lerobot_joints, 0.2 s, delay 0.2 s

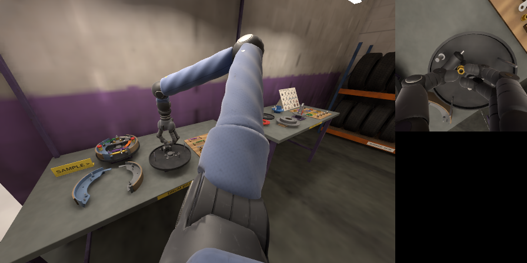R joints 15 122 -32 113 -64 22 -69, 440 -765 107, 1 -1 -100, -100 10 -1, 5, tips 0 -16 159, 15 14 161, -15 8 159. Torso joints 599. Base. Head -76 27. Camera 74 -98 576, 22 -86 -46, -97 -24 0
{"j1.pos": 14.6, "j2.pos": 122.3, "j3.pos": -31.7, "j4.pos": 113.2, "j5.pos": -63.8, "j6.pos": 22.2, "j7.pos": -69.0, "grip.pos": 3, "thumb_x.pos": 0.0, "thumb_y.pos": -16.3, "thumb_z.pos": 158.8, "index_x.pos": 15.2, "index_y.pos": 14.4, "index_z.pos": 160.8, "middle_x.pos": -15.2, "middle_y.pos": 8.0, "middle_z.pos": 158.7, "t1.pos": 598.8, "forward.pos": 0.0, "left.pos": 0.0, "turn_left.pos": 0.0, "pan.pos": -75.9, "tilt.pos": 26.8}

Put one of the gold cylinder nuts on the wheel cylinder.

{"j1.pos": 14.8, "j2.pos": 122.4, "j3.pos": -32.0, "j4.pos": 113.3, "j5.pos": -63.7, "j6.pos": 22.2, "j7.pos": -69.1, "grip.pos": 0, "thumb_x.pos": 0.0, "thumb_y.pos": -13.4, "thumb_z.pos": 157.2, "index_x.pos": 15.2, "index_y.pos": 9.5, "index_z.pos": 158.7, "middle_x.pos": -15.2, "middle_y.pos": 8.6, "middle_z.pos": 158.6, "t1.pos": 598.7, "forward.pos": 0.0, "left.pos": 0.0, "turn_left.pos": 0.0, "pan.pos": -75.9, "tilt.pos": 26.8}
